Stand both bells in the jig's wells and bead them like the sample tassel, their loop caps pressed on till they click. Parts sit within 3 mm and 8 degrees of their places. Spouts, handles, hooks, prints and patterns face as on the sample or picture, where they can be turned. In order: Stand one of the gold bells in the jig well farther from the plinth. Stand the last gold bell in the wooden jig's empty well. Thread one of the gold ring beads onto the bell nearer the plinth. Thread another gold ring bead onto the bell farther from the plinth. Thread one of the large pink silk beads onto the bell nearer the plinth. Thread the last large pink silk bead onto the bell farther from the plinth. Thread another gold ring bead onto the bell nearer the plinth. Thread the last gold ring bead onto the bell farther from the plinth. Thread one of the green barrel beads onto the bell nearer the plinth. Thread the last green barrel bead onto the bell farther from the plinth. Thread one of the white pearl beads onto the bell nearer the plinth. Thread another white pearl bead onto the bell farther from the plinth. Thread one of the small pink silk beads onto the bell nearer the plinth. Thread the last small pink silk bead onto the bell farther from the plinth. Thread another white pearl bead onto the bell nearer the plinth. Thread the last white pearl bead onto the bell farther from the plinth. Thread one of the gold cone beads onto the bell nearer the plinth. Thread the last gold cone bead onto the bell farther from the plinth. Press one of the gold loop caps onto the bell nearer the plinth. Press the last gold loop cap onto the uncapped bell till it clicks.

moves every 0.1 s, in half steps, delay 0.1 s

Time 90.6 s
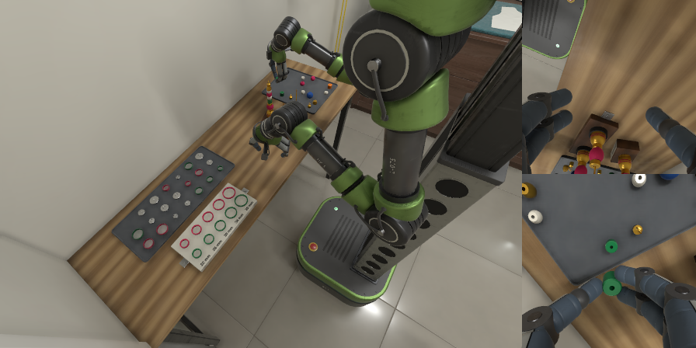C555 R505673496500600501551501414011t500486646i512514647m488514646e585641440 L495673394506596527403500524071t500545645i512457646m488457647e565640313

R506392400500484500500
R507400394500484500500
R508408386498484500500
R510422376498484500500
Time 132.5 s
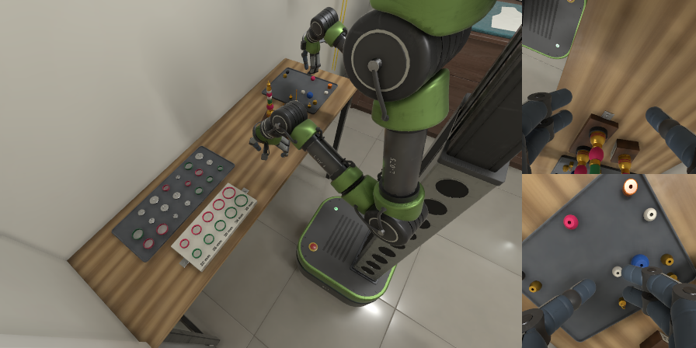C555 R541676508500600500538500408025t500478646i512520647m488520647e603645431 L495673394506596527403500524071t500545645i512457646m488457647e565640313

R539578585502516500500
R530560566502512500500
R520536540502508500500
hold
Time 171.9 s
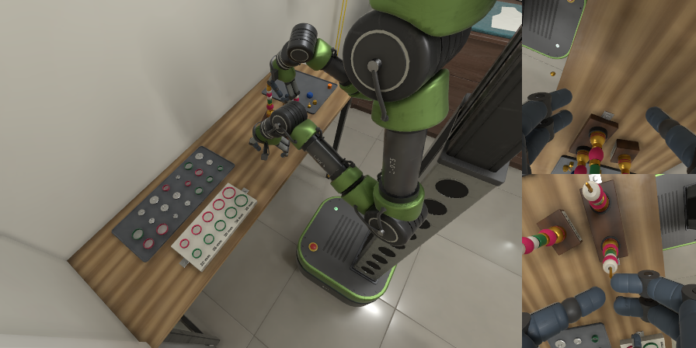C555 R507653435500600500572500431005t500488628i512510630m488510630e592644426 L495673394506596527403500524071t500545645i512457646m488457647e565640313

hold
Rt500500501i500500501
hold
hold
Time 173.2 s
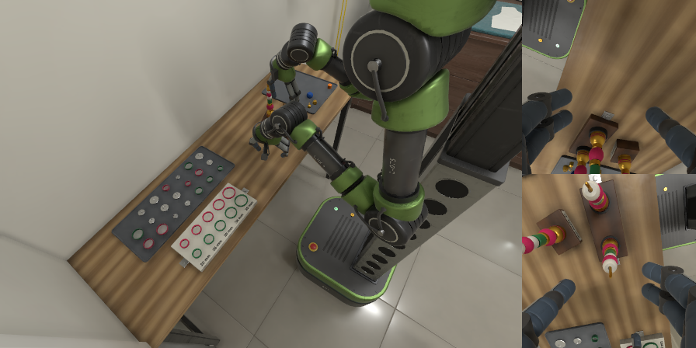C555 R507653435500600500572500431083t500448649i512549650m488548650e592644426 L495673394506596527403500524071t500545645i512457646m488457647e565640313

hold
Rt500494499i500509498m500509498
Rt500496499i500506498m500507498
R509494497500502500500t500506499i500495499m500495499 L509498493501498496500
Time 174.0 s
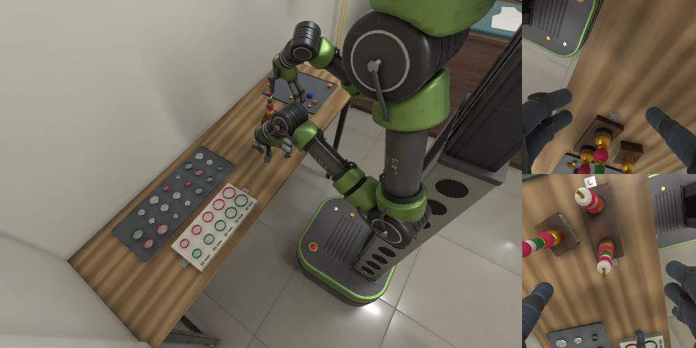C555 R511651434500600500569501428107t500437646i512561647m488561647e593644425 L499673391512596527402506520071t500545645i512457646m488457647e566639312

R584476505503536509500t500511500i500488500m500489500 L607524404489480468500
R588494522503542509500t500512500i500488500m500488500 L608532398487480470500
R589508537503546509500t500512500i500488500m500488500 L604540393484482473500
R589516541501546508500t500512500i500488500m500488500 L600550395485478477500
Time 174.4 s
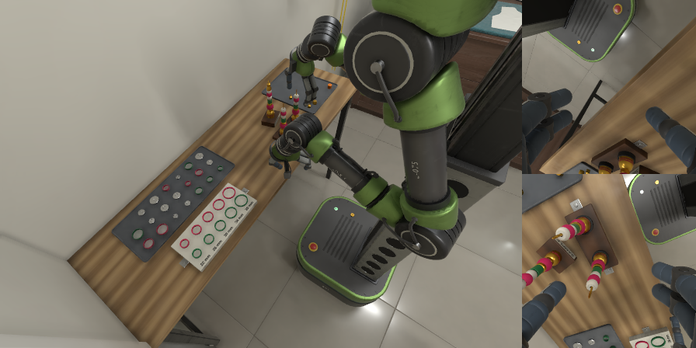C555 R523647435495600502555504416079t500451646i512547647m488548647e601645426 L514677377525594524403524509071t500545645i512457646m488457647e577633304

R589522541501546508500t500512500i500488500m500488500 L595564400489474480500
R587528536499546506500t500512500i500488500m500488500 L582572416495470483500
R588536530499546506500t500512500i500488500m500488500 L560574443500468486500
R585546524497546506500t500512500i500488500m500488500 L537562470504472490500
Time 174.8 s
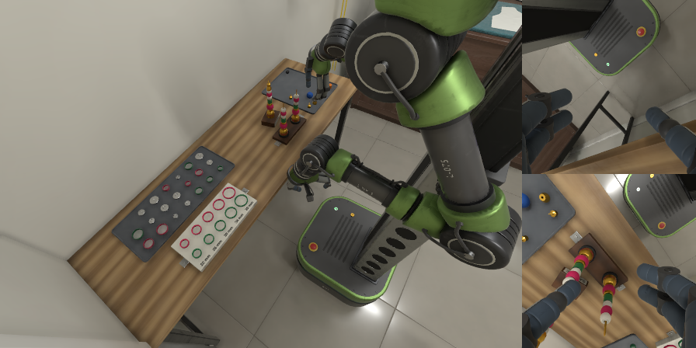C555 R536651441491600504532506406051t500465646i512533647m488534647e616645427 L528687362532592523406534495071t500545645i512457646m488457647e591622296

R580554517497546506500t500504499i500497499m500497499 L518540487
R575562510495546505500t500502500i500498500m500498500 L507520497503490496500
R570568503495546505500t500503499i500498499m500497499 L502506498
R568576495493546505500t500510498i500492499m500492499
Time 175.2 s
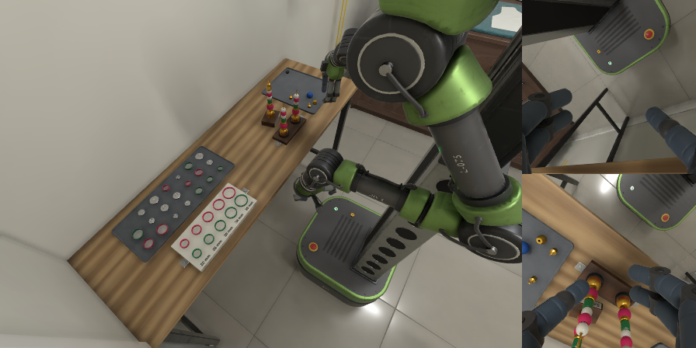C555 R549659443489599504508505400037t500472645i512527646m488527646e631642428 L532693360533590528408538486071t500545645i512457646m488457647e598618297

R565584488491546507500t500501500i500500501m500499500
R564590482489548506500t500505499i500496500m500496500
R560596477487548508500t500498501i500501501m500501501
R559600473485550506500
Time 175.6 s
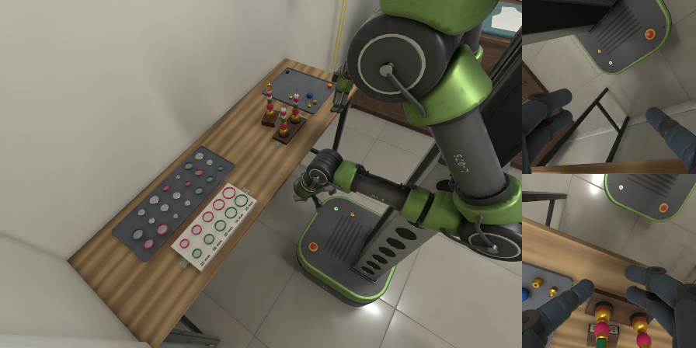C555 R559672441486599503483500401028t500478644i512523646m488523646e645638429 L532693360533590528409538485071t500545645i512457646m488457647e598618298

R556602468485550506500
R554604464483552505500
R553606460483554505500
R551606458481558503500
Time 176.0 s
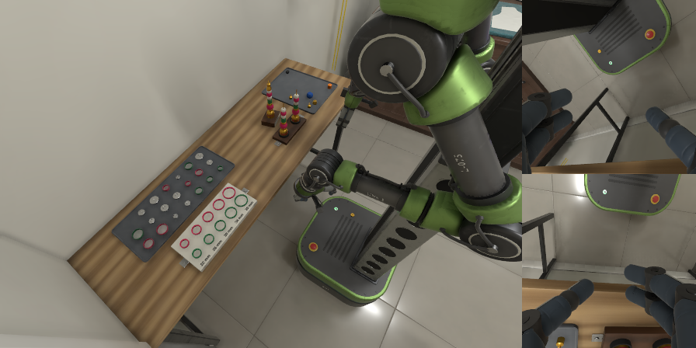C555 R567687436483599499458492410029t500477645i512523647m488523647e653633432 L532693360533590528409538485071t500545645i512457646m488457647e598618298

R547602457482558501500
R545596457484560497500
R545592457486560496500
R547592457487562492500
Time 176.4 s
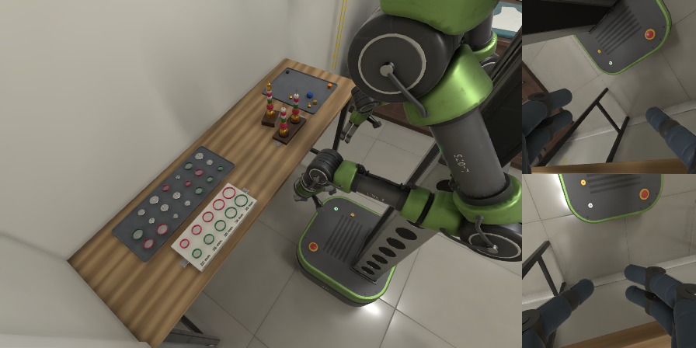C555 R575703430481598496433484428029t500477645i512523647m488523647e656631436 L532693360533590528409538485071t500545645i512457646m488457647e598618298

R551592460490562488500
R555590460492562485500
R559588461495562481500
R563588461497560479500
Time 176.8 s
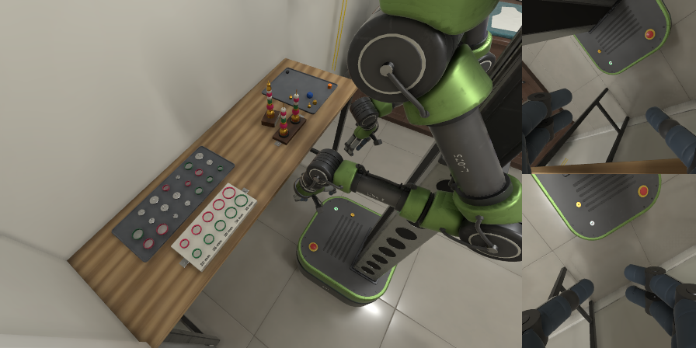C555 R582717423485599496413485454029t500477645i512523647m488523647e654632439 L532693360533590528409538485071t500545645i512457646m488457647e598618298

R565586464500558478500
R560586465501556480500
R554586464501554482500
R547588461500552486500
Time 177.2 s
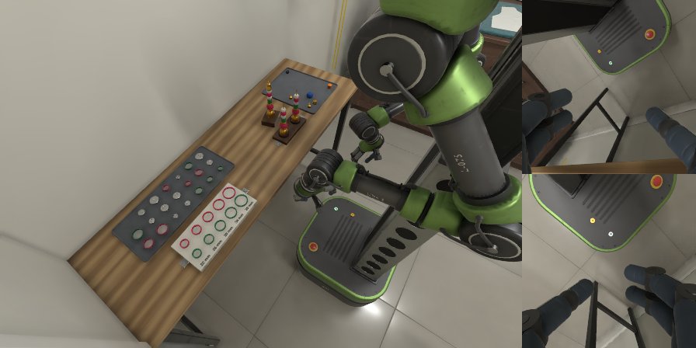C555 R592731418495600500402495483029t500477645i512523647m488523647e649634441 L532693360533590528409538485071t500545645i512457646m488457647e598618298

R537592457499552492500
R531592456499552496500
R525592455498552498500
R523584459498546498500
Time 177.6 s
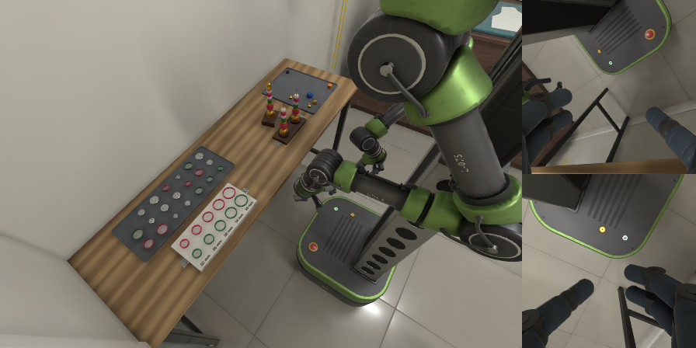C555 R598745411499600501401499510029t500477645i512523647m488523647e643637443 L532693360533590528409538485071t500545645i512457646m488457647e598618298

R518570466498538500500
R512550476500528500500
hold
hold
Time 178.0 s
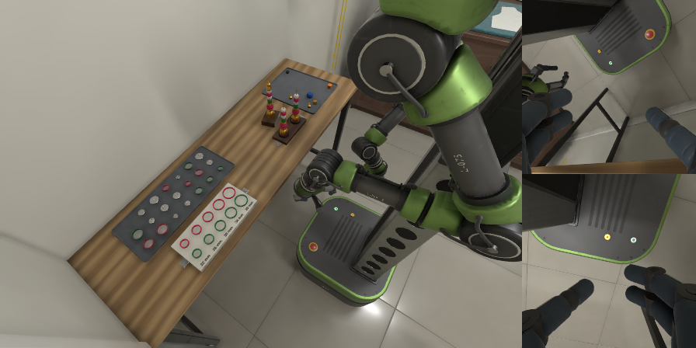C555 R601756406500600501405500530029t500477645i512523647m488523647e636639444 L532693360533590528409538485071t500545645i512457646m488457647e598618298

R500504498
hold
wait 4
L498502502
L496502501
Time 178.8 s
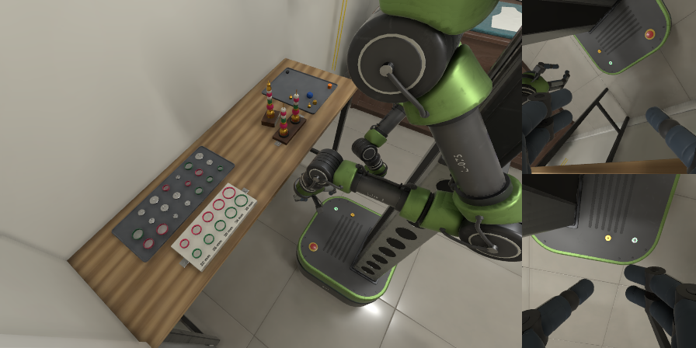C555 R601757406500600501405500532029t500477645i512523647m488523647e635639444 L532693360533590528409538485071t500545645i512457646m488457647e598618298

R498500500
hold
hold
hold
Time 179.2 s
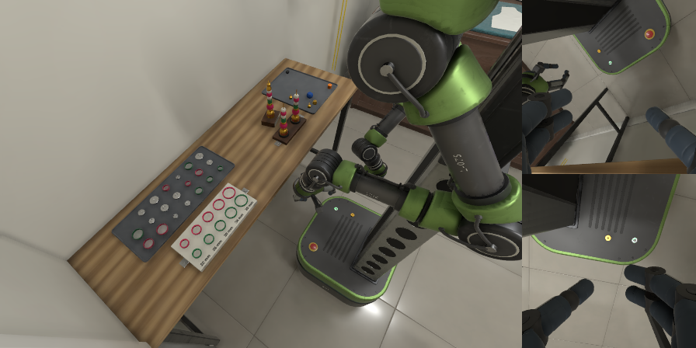C555 R601757406500600501405500532029t500477645i512523647m488523647e635640444 L531693360533590528409538485071t500545645i512457646m488457647e598618299

hold
R500504500 L500504500
R500512500e500512498 L500510500e497510495
R500522500e502522498 L500522500e497522495
R500534500e502534500 L500532500e497534495
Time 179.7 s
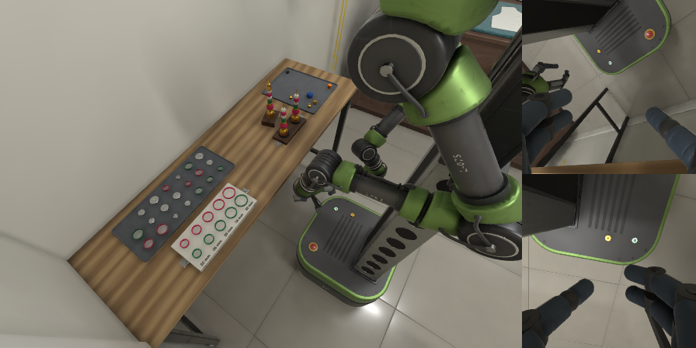C555 R601758406500600501405500532029t500477645i512523647m488523647e634640443 L531694360533590528409538485071t500545645i512457646m488457647e598619298

R500544500e502544500 L500544500e498546498
R500554500e500552498 L500554500e498552498
R500564500e497558495 L500564500e498558500
R500568500e495560495 L498568500e498560502
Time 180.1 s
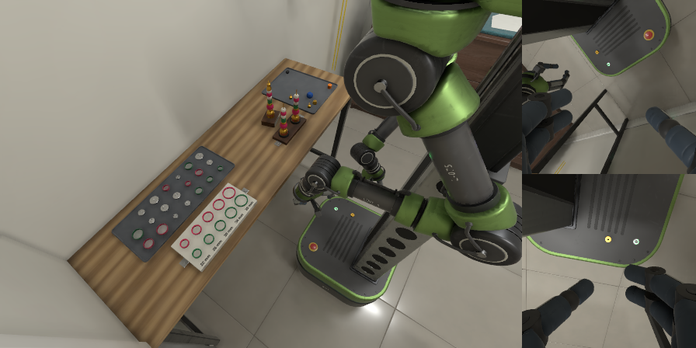C555 R601765406500600501405500532029t500477645i512523647m488523647e634646443 L532701360533590528409538485071t500545645i512457646m488457647e598625298

R500564500e497560495 L498564500e498560502
R500562500e498560498 L498564500e498560500
R500560500e500560498 L500560500e500560500
R500560500e500560498 L500560500e500560498
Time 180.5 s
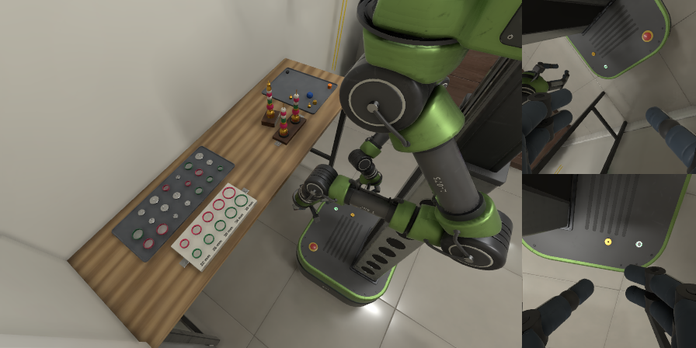C555 R601775406500600501405500532029t500477645i512523647m488523647e634655443 L531711360533590528409538485071t500545645i512457646m488457647e597634298

R500558500e502560500 L500558500e500560498
R498558500e502560500 L500558500e500560500
R500560500e500560498 L498560500e500560500
R500560500e500558498 L498558500e500560500
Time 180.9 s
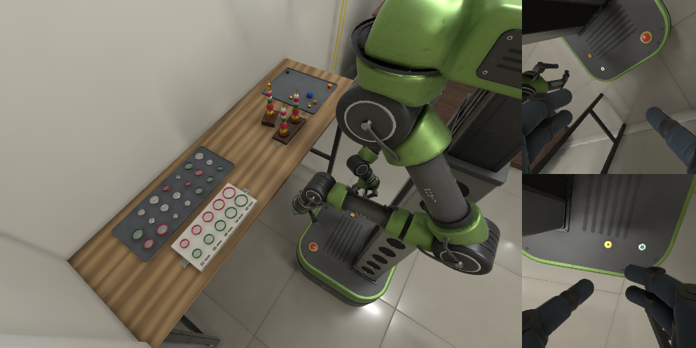C555 R601784406500600501405500532029t500477645i512523647m488523647e634664443 L531720360533590528409538485071t500545645i512457646m488457647e597643298

R500558500e502558500 L498558500e500558500
R500558500e500558498 L500558500e498558498
R500556500e500558500 L500558500e498558498
R500556500e502558500 L500556500e500558498
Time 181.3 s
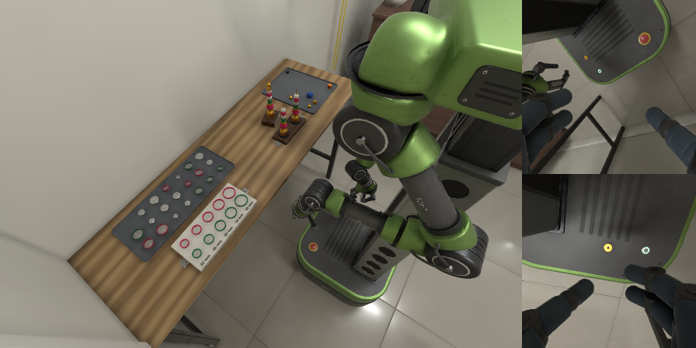C555 R601793406500600501405500532029t500477645i512523647m488523647e634673443 L531729360533590528409538485071t500545645i512457646m488457647e597652298

R498558500e500560500 L500558500e500558500
R500560500e500560498 L500560500e500560500
R500558500e502560498 L500558500e500560500
R500558500e502560500 L500558500e500560500
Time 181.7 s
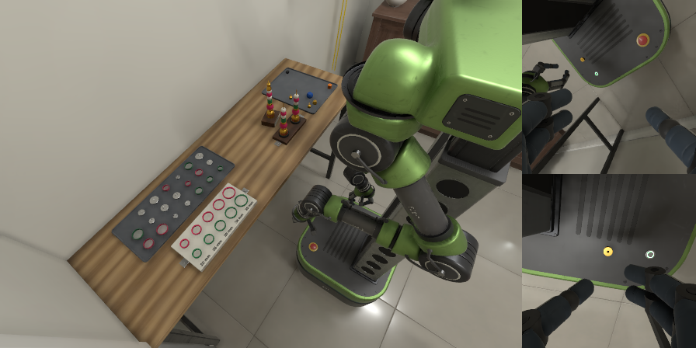C555 R601802406500600501405500532029t500477645i512523647m488523647e634682443 L531738360533590528409538485071t500545645i512457646m488457647e597661298

R500560500e500560498 L498560500e500560500
R500560500e500560498 L500560500e500560500
R500558500e500560500 L498560500e500560500
R500558500e502560500 L500558500e500560498
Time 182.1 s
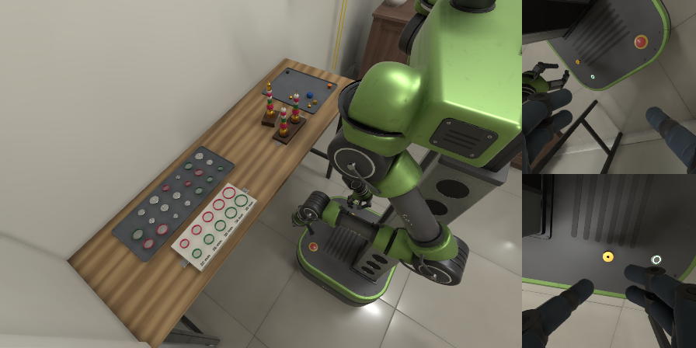C555 R601811406500600501405500532029t500477645i512523647m488523647e634691443 L531747360533590528409538485071t500545645i512457646m488457647e597670298

R500558500e502560500 L500560500e500560498
R500560500e500560498 L500560500e500560498
R500560500e500560498 L500560500e500560500
R500556500e502558500 L498556500e500558500
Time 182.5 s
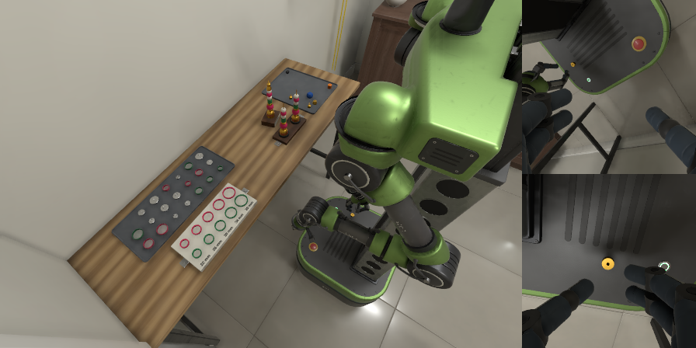C555 R601820406500600501405500532029t500477645i512523647m488523647e634701443 L531757360533590528409538485071t500545645i512457646m488457647e597679298

R500550500e506556503 L498550500e500556498
R500540500e510550504 L500540500e502552498
R500530500e508538503 L500530500e502538498
hold
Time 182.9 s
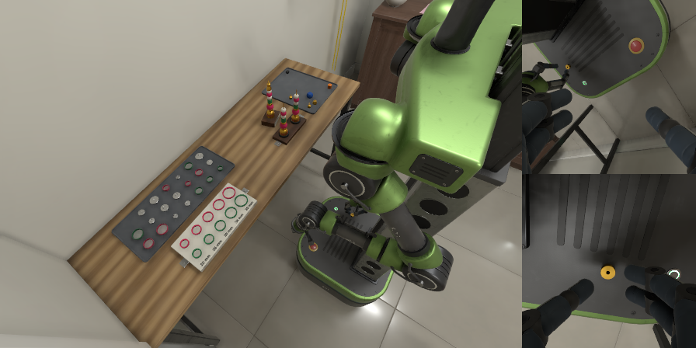C555 R601828406500600501405500532029t500477645i512523647m488523647e634709443 L531764360533590528409538485071t500545645i512457646m488457647e598688298

hold
R500504500
hold
hold
hold
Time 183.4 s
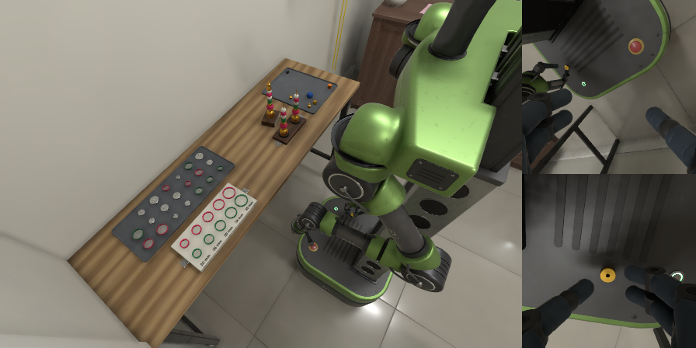C555 R601829406500600501405500532029t500477645i512523647m488523647e635712444 L531765360533590528409538485071t500545645i512457646m488457647e598691298

Rt500498501i500501500m500501500
Rt500488504i500511503m500511503
Rt500474505i500529504m500527504
Rt500458501i500538502m500543501
Rt500460497i500536498m500541497
Ri500523496
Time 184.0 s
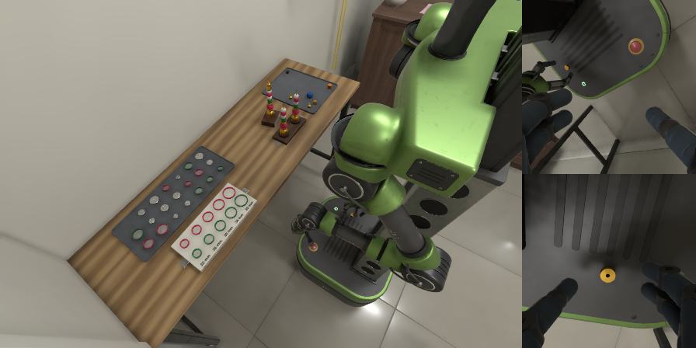C555 R601829406500600501405500532077t500453650i512547651m488547651e635712444 L531765360533590528409538485071t500545645i512457646m488457647e598691298

Rt500487496i500515496
hold
hold
R500502500t500506500i500494500m500494500
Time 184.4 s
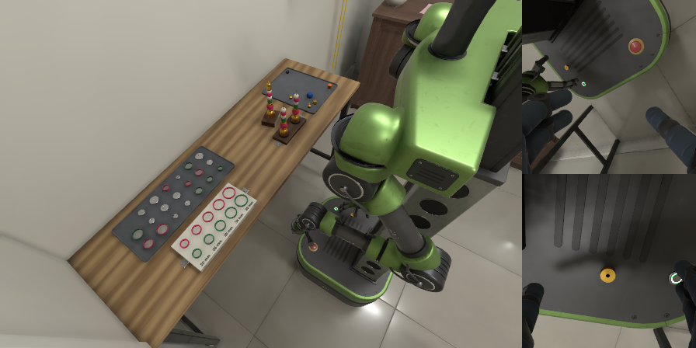C555 R601829406500600501405500532126t500426646i512572647m488574647e635712444 L531766360533590528409538485071t500545645i512457646m488457647e598691298

R500504500t500512500i500488500m500488500
Rt500512500i500489500
R500504502t500511499i500490499m500490499
R502504502t500511500i500490500m500490500
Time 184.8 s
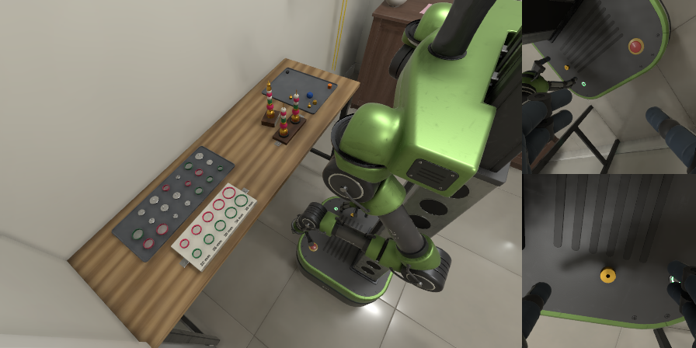C555 R601830406500600501405500532110t500436646i512562647m488563647e634712443 L531766360533590528409538485071t500545645i512457646m488457647e598691298

R502504502t500512500i500489500m500489500
R502504500t500512500i500488500m500489500
R500504500t500512497i500489498m500489499
R500506502t500512492i500489493m500489495
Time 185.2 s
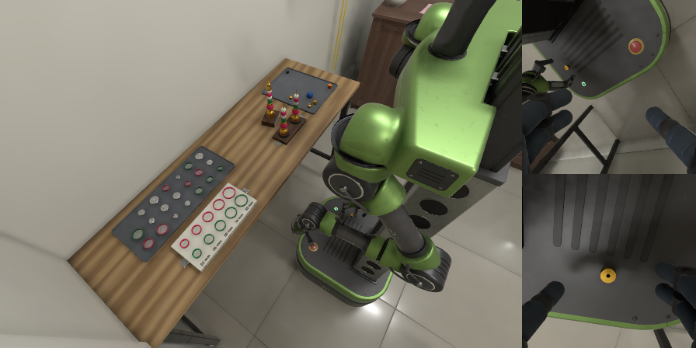C555 R601830406500600501405500532085t500449646i512550647m488551647e634712443 L531766360533590528409538485071t500545645i512457646m488457647e598691298

Rt500513486i500488487m500488490
R502506502t500512487i500488486m500487485
Rt500511491i500489490m500489488
R502504500498500500500t500511496i500489495m500490493
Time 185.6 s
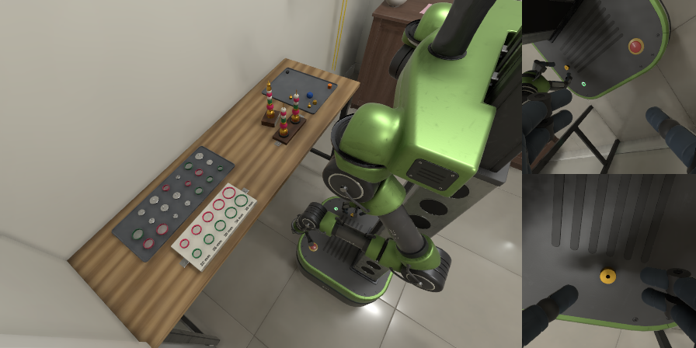C555 R601831406500600501405500532052t500465633i512534635m488535638e634712443 L531766360533590528409538485071t500545645i512457646m488457647e598691298

R502504500t500510499i500490499m500490498
R502504502t500506500i500495500m500489500
R500504502t500505500i500495500m500495500
R500504502t500502500i500498500
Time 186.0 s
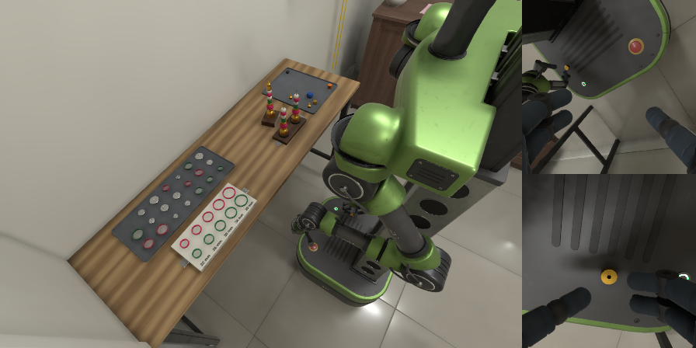C555 R602832407500600500405500532029t500477630i512523631m488523631e634712442 L531766360533590528409538485071t500545645i512457646m488457647e598691298

R500504502t500504498i500497499m500499499
R502506502t500502500i500497500m500497500
Rt500504498i500497499m500497499
R502504500t500507497i500495498m500494498
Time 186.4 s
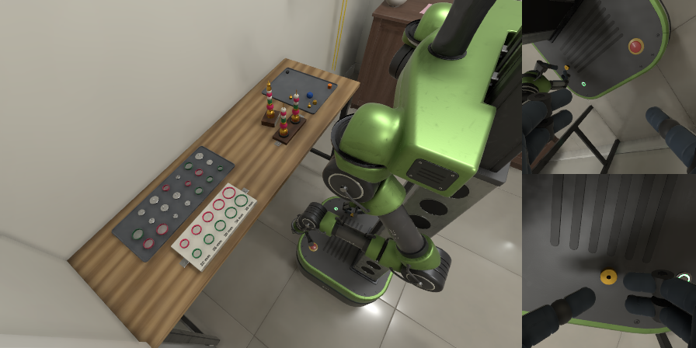C555 R602832407500600500405500532023t500480629i512520630m488520630e634712442 L531766360533590528409538485071t500545645i512457646m488457647e598691298

R500504500t500500501i500499500m500499500
R500504500
R500504502t500496502m500502501
R500504502i500501501
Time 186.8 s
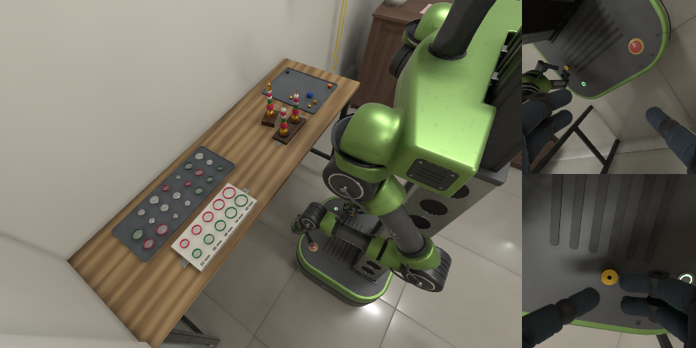C555 R602833407500600500405500532017t500483629i512517630m488517630e634713442 L531766360533590528409538485071t500545645i512457646m488457647e598691298

R502504502
R502506500
hold
R500504500
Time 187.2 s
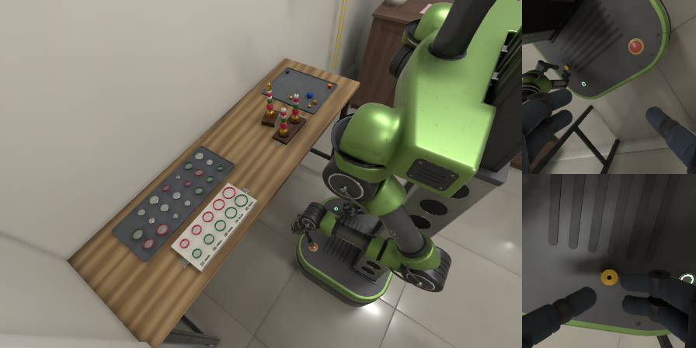C555 R602834407500600500405500532020t500481629i512518631m488518630e633713441 L531766360533590528409538485071t500545645i512457646m488457647e598691298

R500504502
R500504502
R502504502
R502504502
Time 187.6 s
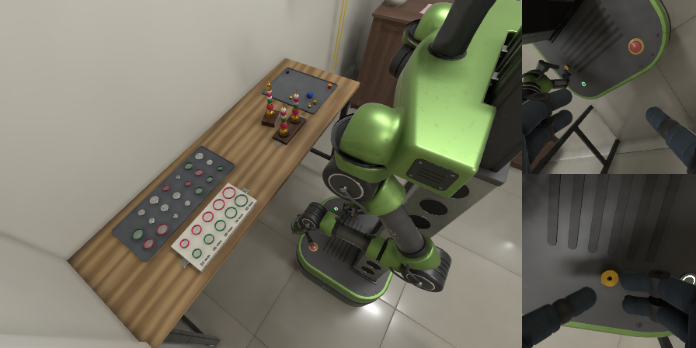C555 R602834407500600500405500532020t500480629i512518631m488518630e633713441 L531766360533590528409538485071t500545645i512457646m488457647e598691298

R502504502
R502504502
R502504500
R502504500
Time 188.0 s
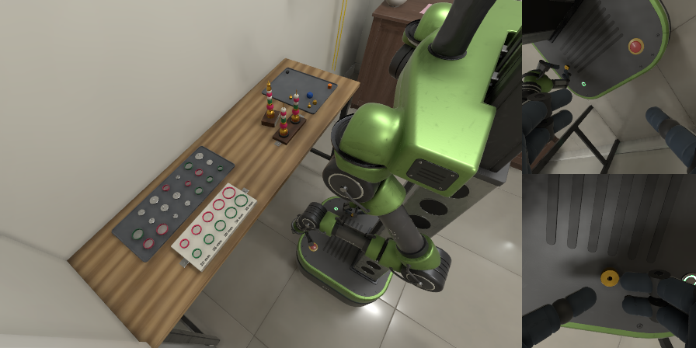C555 R602835408500600500405500532020t500480629i512518631m488518630e633713441 L531766360533590528409538485071t500545645i512457646m488457647e598691298

hold
hold
hold
R498512500
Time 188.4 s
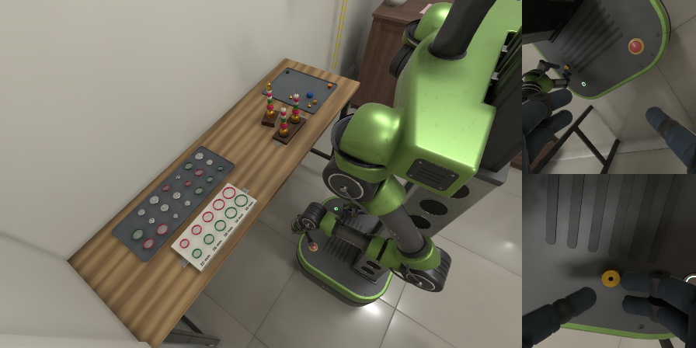C555 R603836408500600500405500532020t500480629i512518631m488518630e632713441 L531766360533590528409538485071t500545645i512457646m488457647e598691298

R498524500
R498530500
R500528500
R500524500
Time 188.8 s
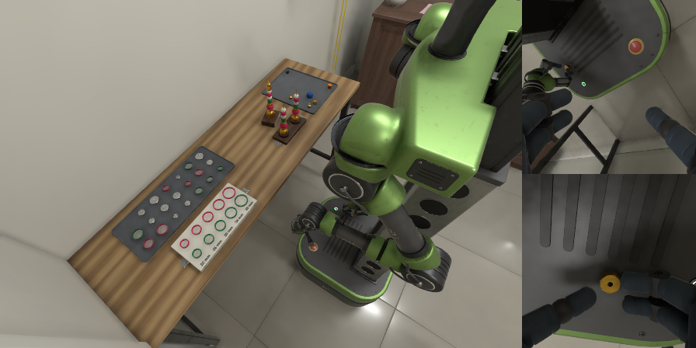C555 R602839408500600500405500532020t500480629i512518631m488518630e630714439 L531766360533590528409538485071t500545645i512457646m488457647e598691298

R500520500
hold
R500508500
hold
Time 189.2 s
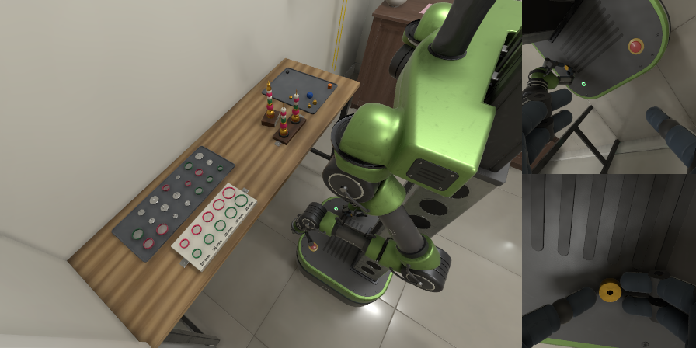C555 R602842408500600500405500532020t500480629i512518631m488518630e627715438 L531766360533590528409538485071t500545645i512457646m488457647e598691298

hold
hold
Rt500504500i500496500m500496500
Rt500505500i500495500m500495500
Rt500505500i500495500
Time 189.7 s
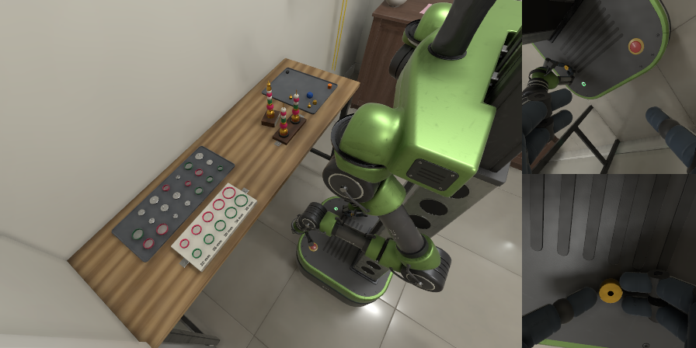C555 R603842408500600500405500532017t500482629i512517631m488517630e627715437 L531766360533590528409538485071t500545645i512457646m488457647e598691298

Ri500498500m500495500
Rt500499500i500500499m500495500
Rt500502498i500497498m500500499
Rt500503498m500501499
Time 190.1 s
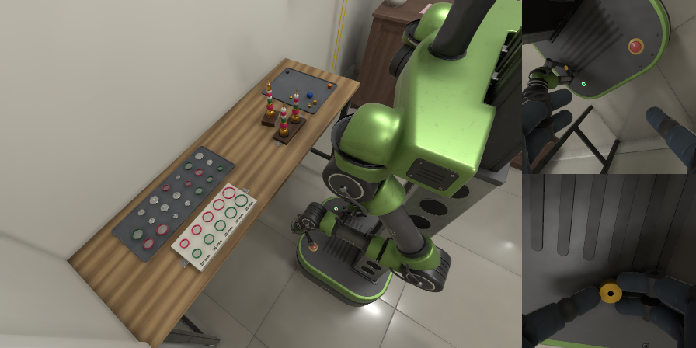C555 R603842408500600500405500532012t500484630i512515631m488511631e627715437 L531766360533590528409538485071t500545645i512457646m488457647e598691298

Ri500497499
hold
hold
Rt500502500
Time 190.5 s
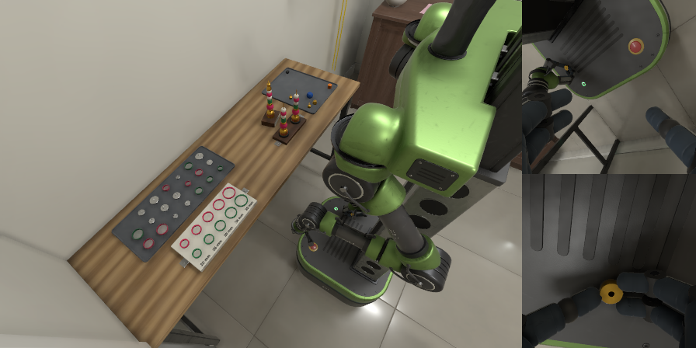C555 R603842408500600500405500532012t500485629i512515631m488513630e627715437 L531766360533590528409538485071t500545645i512457646m488457647e598691298

hold
hold
hold
R500496500
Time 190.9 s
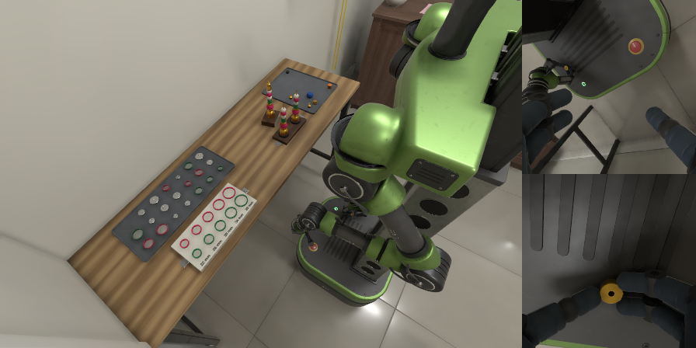C555 R603842408500600500405500532012t500485630i512515631m488513630e627715437 L531766360533590528409538485071t500545645i512457646m488457647e598691298

R500494500t500502499m500499500
R500492500
hold
R500496500
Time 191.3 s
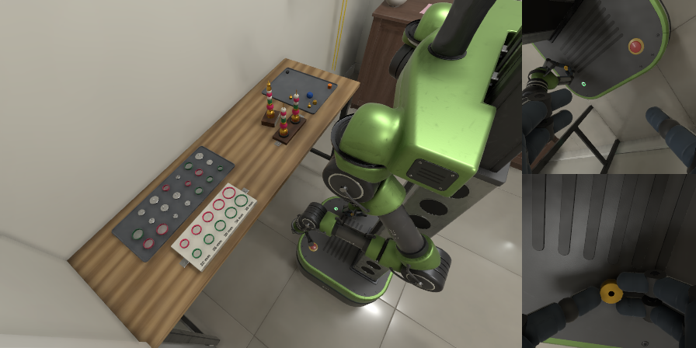C555 R602841408500600500405500532012t500485630i512515631m488513630e627715438 L531766360533590528409538485071t500545645i512457646m488457647e598691298

hold
R500498500
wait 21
R500498500 L500498500
R500492500e502492500 L500492500e500492498
R500482500e502484500 L500484500e500484498
